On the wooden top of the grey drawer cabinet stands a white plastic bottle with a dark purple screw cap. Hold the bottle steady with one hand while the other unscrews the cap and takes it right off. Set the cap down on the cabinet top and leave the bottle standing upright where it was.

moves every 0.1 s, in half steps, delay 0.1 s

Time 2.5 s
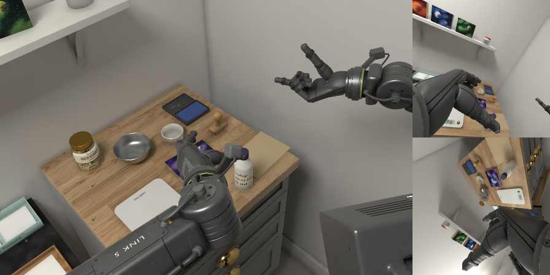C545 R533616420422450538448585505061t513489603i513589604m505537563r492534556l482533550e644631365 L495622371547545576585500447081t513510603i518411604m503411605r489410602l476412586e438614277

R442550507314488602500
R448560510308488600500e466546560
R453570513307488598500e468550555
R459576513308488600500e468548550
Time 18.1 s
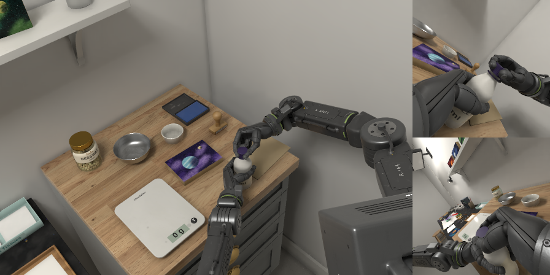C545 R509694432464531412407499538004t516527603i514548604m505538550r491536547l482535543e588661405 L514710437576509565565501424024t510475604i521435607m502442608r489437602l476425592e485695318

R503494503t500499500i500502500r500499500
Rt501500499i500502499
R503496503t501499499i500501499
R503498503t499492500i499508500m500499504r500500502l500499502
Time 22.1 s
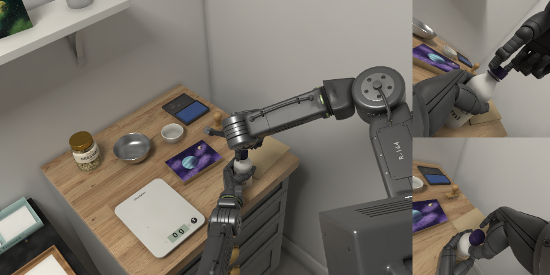C545 R510692435488599506545500589029t513511604i513568605m505537562r491534555l482533550e575623401 L514710437576509565565501424024t510475604i521435607m502442608r489437602l476425592e485695318

Ri500495500e493490496
Rt500505500i500495500
R500500497t499505500i499495500
Rt499505500i499495500
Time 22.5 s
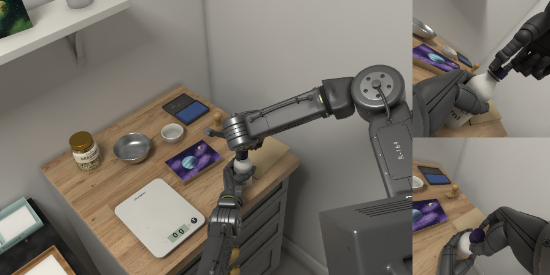C545 R510693434488599506545500589020t513517605i513561605m505537562r491534555l482533550e574622400 L514710437576509565565501424024t510475604i521435607m502442608r489437602l476425592e485694319

Rt500505500i500495500
Rt500505500i500499500
Rt500505499i501494499
R500500497500498500500t501513496i502486496m500500498r500500498l500500498
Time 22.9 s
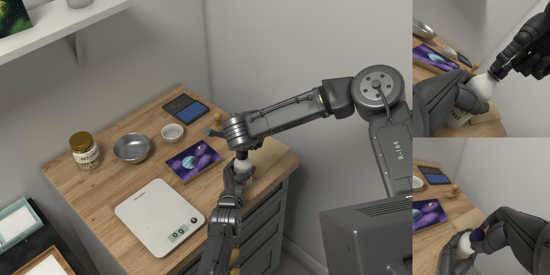C545 R510693434488599506545500589015t513520605i512560606m505537562r491534555l482533550e574622400 L514710437576509565565501424024t510475604i521435607m502442608r489437602l476425592e485695318

R500500497500480500500t501518494i503480494m500500497
R500498500499458501500t501511497i502487497r500500497l501500498
R501498501499432501500t500509498i501488497m500500497l501500498
R500498500499414501500t500511497i502486496m500500497r500500498e588534508
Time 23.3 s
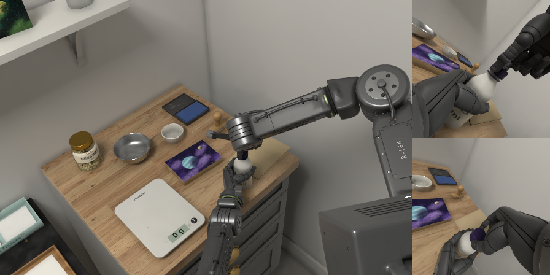C545 R510693434487599504532500595013t513522604i513558605m505537560r492534553l482533548e577622400 L514710437576509565565501424024t510475604i521435607m502442608r489437602l476425592e485695318

R500498500501402501500t499508498i501490498r500500498l500500498e602564511
R500498500501398501500t500511497i502488497m500500497r500500498l500500498e600584510
R501498501501396501500t500513496i502486496r500500498
R501498501501396501500t501515496i503483495m500500498r500500498l500501498
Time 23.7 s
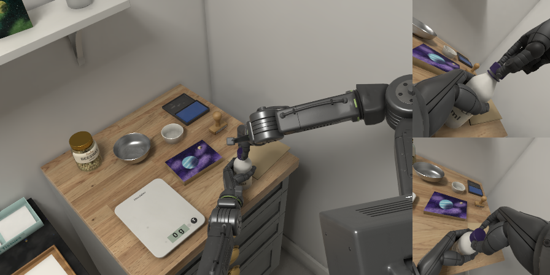C545 R510693434487599496476501597014t513521604i512558605m506537556r492533550l482533546e592630402 L514710437576509565565501424024t510475604i521435607m502442608r489437602l476425592e485695318

R500498500501396501500t501517495i503482494m500500498r500501498
R499498501500396503500t501519494i503480493m500500498l500501498
R499498501500396503500t501520494i503479493
R499496501500396503500m500501499r500501499l500501499
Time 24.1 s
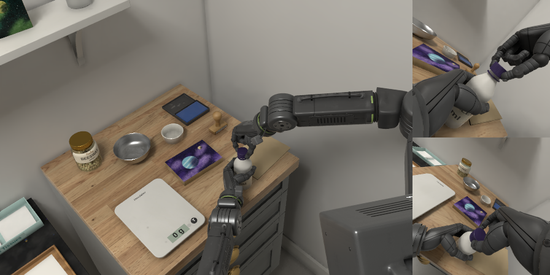C545 R510693434492599489425501566013t513522604i512558605m506537554r492534548l482534544e602638401 L514710437576509565565501424024t510475604i521435607m502442608r489437602l476425592e485695318

R499496501500394503500m500501499
R497498500500396503500
R496498499497412503500e449518514
R494498497497432503500r500501499
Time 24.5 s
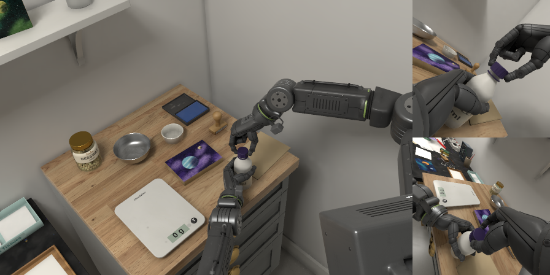C545 R510693435499599487401500512013t514522604i513557605m506538553r492535548l482535543e599642403 L514710437576509565565501424024t510475604i521435607m502442608r489437602l476425592e485695319

R496498496499458501500
R497498497
hold
hold
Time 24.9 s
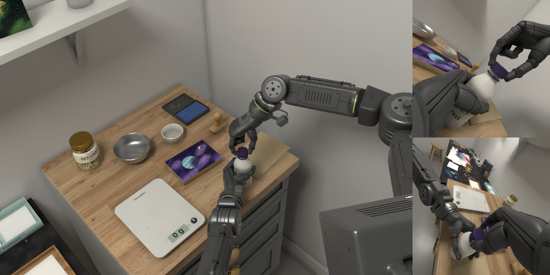C545 R510693434501599486401499488014t515521604i513557605m506538553r492536547l482535543e593644404 L514710437576509565565501424024t510475604i521435607m502442608r489437602l476425592e485695318

hold
R499496499t499516496i502485496
Rt500505499i501495499
R499494499t500499500i500501500
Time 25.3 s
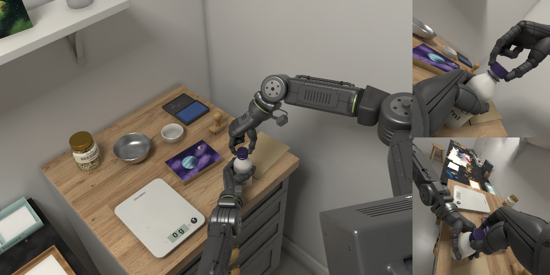C545 R510693434501599486401500488014t514521605i513557605m506538553r492536547l482535543e593644404 L514710437576509565565501424024t510475604i521435607m502442608r489437602l476425592e485695318

R500494497500502500500t500499500i500501500
R500496497503514500500t500499500i500502500
R500498497506530497500t500499500i500502500
R500500497511554497500t500494500i500506500m500500501r500499501l500500501
